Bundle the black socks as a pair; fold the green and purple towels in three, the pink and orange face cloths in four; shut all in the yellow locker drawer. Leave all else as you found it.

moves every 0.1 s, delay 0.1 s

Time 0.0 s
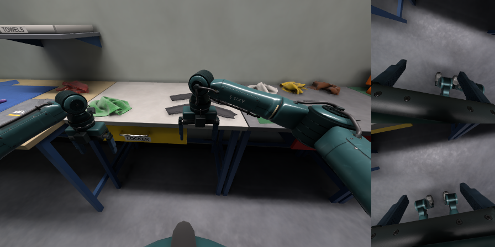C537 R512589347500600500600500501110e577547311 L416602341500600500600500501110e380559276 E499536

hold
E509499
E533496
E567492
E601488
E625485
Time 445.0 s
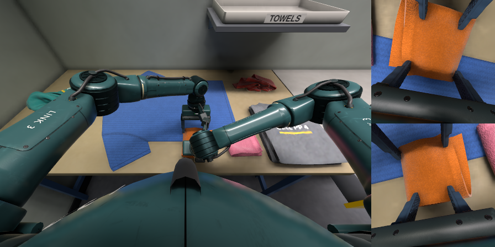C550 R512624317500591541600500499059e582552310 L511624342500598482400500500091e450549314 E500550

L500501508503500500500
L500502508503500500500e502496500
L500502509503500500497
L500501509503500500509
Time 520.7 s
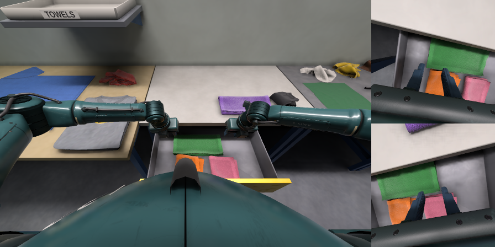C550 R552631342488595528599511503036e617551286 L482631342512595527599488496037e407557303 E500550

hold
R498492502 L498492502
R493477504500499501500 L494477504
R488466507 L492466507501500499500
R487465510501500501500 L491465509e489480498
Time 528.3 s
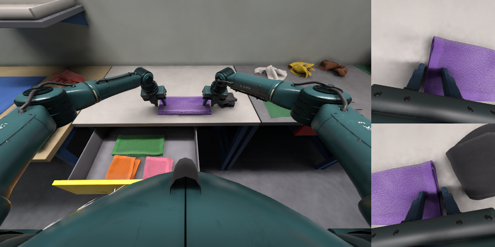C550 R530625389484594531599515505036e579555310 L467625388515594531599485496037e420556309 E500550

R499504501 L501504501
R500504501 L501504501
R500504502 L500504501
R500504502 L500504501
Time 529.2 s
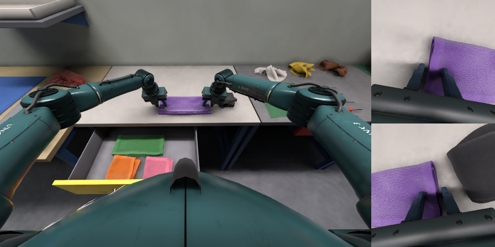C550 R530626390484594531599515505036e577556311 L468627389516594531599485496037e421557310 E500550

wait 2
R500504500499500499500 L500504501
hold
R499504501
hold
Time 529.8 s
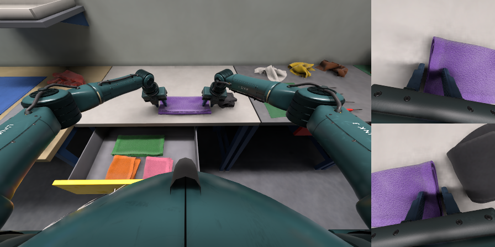C550 R530626390484594531599515505036e577556311 L468627389516594531599485496037e422557310 E500550

R500505500 L500504500
R500505500
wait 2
R499505500 L501505501
R498505500 L502504501
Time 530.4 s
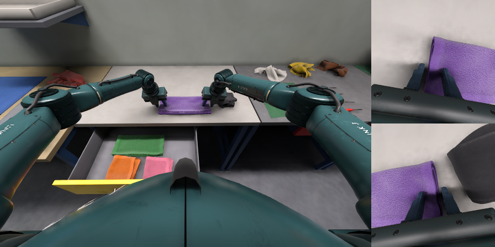C550 R530626390484594531599515505036e577557311 L468627389516594531599485496037e422557310 E500550

R496505500500500500495 L504504500499500500494
R495504500 L504504500
R496504500499500499493 L505504500500500501489
R496504499 L504504500500500501500
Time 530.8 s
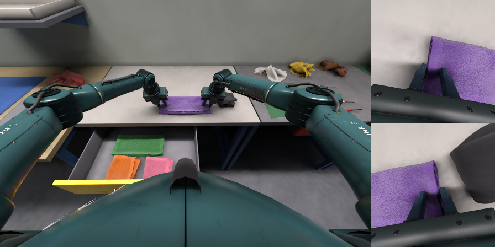C550 R528626390483594531599516505027e576557311 L469627390516594531599484496027e423557310 E500550

R497505500500500499492 L503504500499500501492
R495505500 L504504500
R497505499499500499491 L503504500500500501491
R498505499499500500492 L502505500500500500491
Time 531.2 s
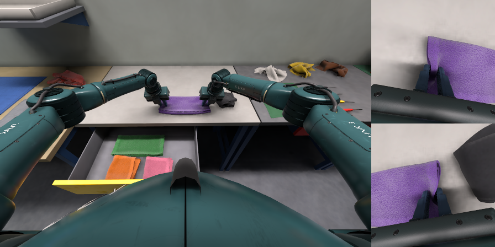C550 R526626390484594531599515506013e575556312 L471626390516594531599485496014e424557311 E500550

R501506500499500499495 L500505500499500500494
R501506500500500499495 L500505500499500501494
R501506500499500499495 L500505500499500501495
L499505500500500501495
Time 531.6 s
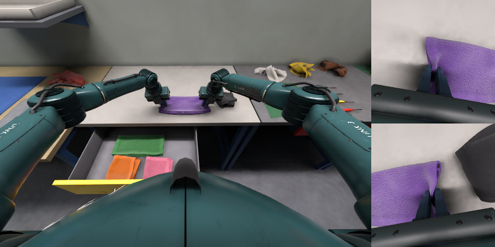C550 R526626390484594531599515506009e574556312 L471626390516594531599485496011e424557311 E500550

L499505500500500500495
L499506500499500500495
L499506500499500501495
hold
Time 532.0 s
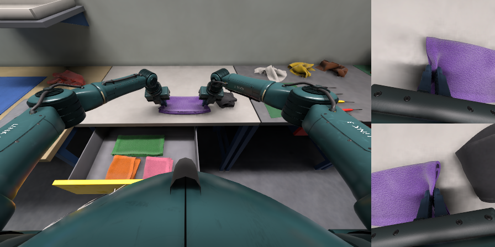C550 R526626390484594531599515506007e574556312 L471626390516594531599484496009e424557311 E500550

hold
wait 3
R501502500500500501500 L499501499499501500500
R500497499 L500496499499501499500
R500493499499500502500 L500493500499501498500
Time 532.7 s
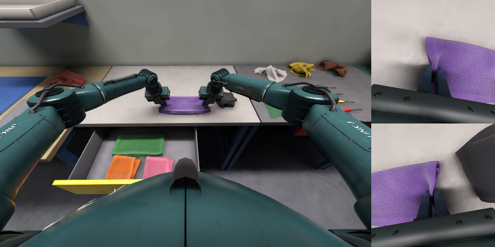C550 R526626390483594531599516506006e575556312 L471626389516594531599485496009e424557310 E500550

R499490499499499502500 L501490500500501498500
R499489500500499502500 L501488499500501498500
R499489500500499502500 L501488499500501498500
R499489499500500502500 L501489499500501498500
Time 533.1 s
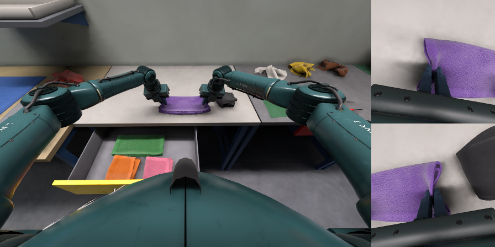C550 R526622389481593530598518507006e577555311 L472622389519594530598482494008e422556310 E500550

R499489499500500502500 L501489499500500498500
R498489498500499502500 L501489499500500498500
R499489499500499502500 L501489499
R499490498 L501489498500501499500
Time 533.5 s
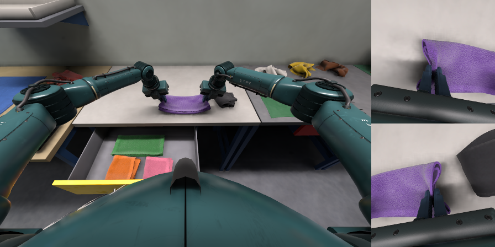C550 R525618389478593530598521507006e579553311 L472618388522593530598479494008e420554310 E500550

R499490498500500502500 L501489497500501498500
R499489497 L501489497
R499489497500499502500 L501489497
R499489497 L502489497500500499500
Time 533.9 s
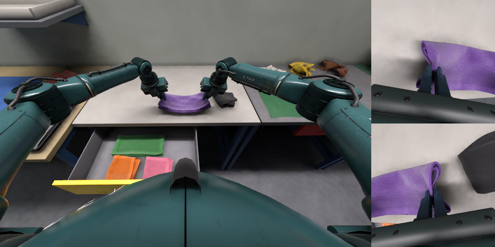C550 R525613388476592530597523508006e581551310 L472613387524592530597477493008e418553309 E500550

R498490497 L501490497500501498500
R498493498500500501500 L501494498
hold
hold
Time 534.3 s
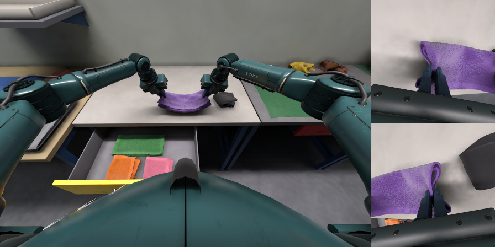C550 R524609387475592530597524509006e583549310 L473609386526592530597476492008e416551309 E500550

hold
hold
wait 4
R492499492 L493499491
R485498483 L486498483e476496490
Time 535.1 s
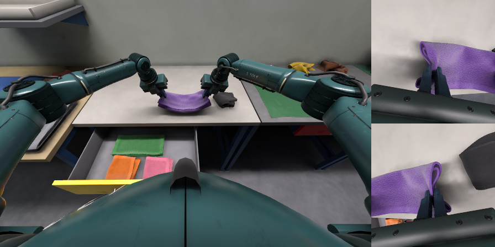C550 R524609387474592530597524508006e583550310 L473609386526592529597476492008e416551309 E500550

R481497479 L480497479500499500500e471493488
R481497479 L481497479
R481498480 L482499480
R480498480 L481499480
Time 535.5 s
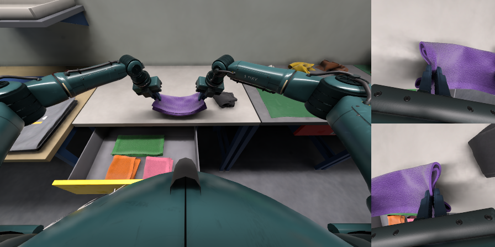C550 R517608379474592530597524508006e584549310 L466608379525592530597476493008e405549304 E500550

R479498480 L480499480
R479499480 L480499480
R478499480 L479500480
R478500480 L479500480500500500500
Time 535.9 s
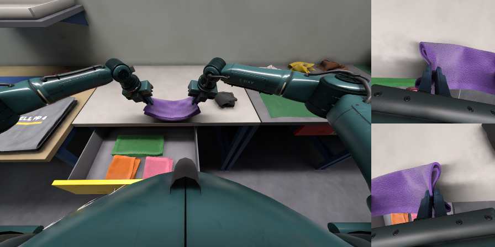C550 R509608371474592530597524508006e584548310 L458608370525592530597476493008e395549297 E500550

R478500481 L478500480
R477500481 L477500480
R476500480 L476501480
R474501478 L475501479
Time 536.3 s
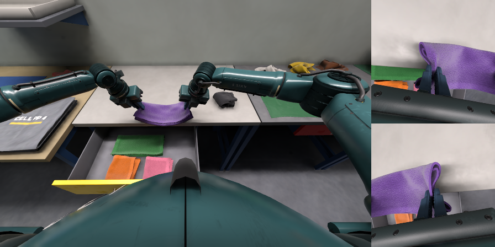C550 R500608363474592529597524508006e580548311 L449608362525592530597476493008e386548289 E500550

R473501477500500501500 L473501478
R471502477 L471502477
R471503477 L471503477
R471504478 L472503478e484493472
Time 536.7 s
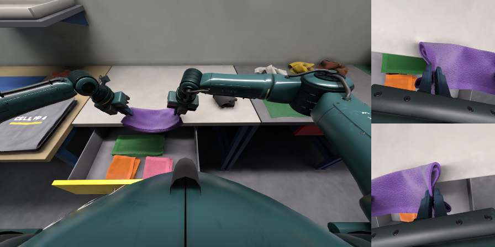C550 R489608353474592529597525508006e574548313 L438608353525592530597476493008e378547278 E500550

R471504479 L472504478
R472504480 L472504480
R474504483 L474505482
R476505485 L476506484
